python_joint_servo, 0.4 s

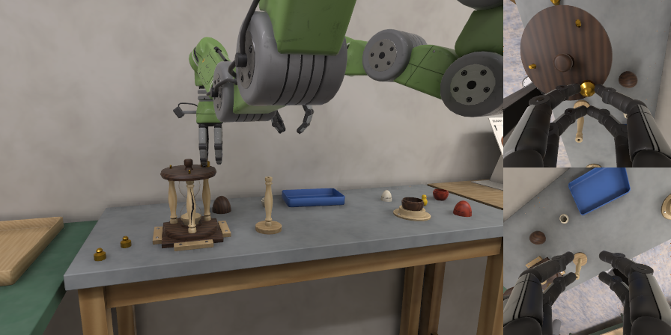R joints 0 2 97 16 116 153 -100, 542 -194 262, 0 0 -100, -80 -60 0, 37, tips 18 -27 147, 18 26 147, -18 26 147, -18 -26 147. L joints -18 30 38 46 62 -151 -132, 603 26 188, 0 0 -100, 84 -54 0, 18, tips 19 17 147, 18 -17 147, -18 -6 143, -18 7 143. Torso joints 819. Base. Camera -131 440 334, 79 -58 -20, -60 -80 -1
right.servo_j([-0.007, 0.036, 1.693, 0.275, 2.029, 2.662, -1.750])
right.gripper.move(0.037)
right.move_thumb(0.018, -0.027, 0.147)
right.move_index(0.018, 0.026, 0.147)
right.move_middle(-0.018, 0.026, 0.147)
right.move_ring(-0.018, -0.026, 0.147)
left.servo_j([-0.319, 0.525, 0.661, 0.802, 1.086, -2.627, -2.307])
left.gripper.move(0.018)
left.move_thumb(0.019, 0.017, 0.147)
left.move_index(0.018, -0.017, 0.147)
left.move_middle(-0.018, -0.006, 0.143)
left.move_ring(-0.018, 0.007, 0.143)
torso.move(0.819)
base.move(0.000, 0.000, 0.000)

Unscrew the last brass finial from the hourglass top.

right.servo_j([-0.007, 0.035, 1.691, 0.277, 2.029, 2.662, -1.750])
left.servo_j([-0.311, 0.578, 0.711, 0.623, 0.953, -2.459, -1.478])
left.gripper.move(0.003)
left.move_thumb(0.019, 0.007, 0.143)
left.move_index(0.018, -0.001, 0.141)
left.move_middle(-0.018, -0.002, 0.141)
left.move_ring(-0.018, 0.003, 0.141)
